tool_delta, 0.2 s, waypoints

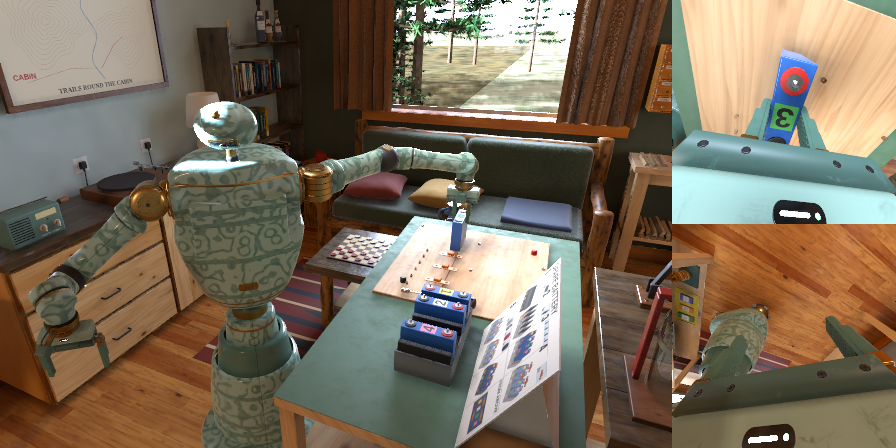R -641 751 852, -3 100 9, -96 0 -26, 110. L 451 681 1533, 0 100 -1, 91 0 -42, 36. Base. Camera 802, -1 41 91, 100 2 0

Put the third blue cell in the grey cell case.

R500501500500500500500 L491509471500500497490 B500500500
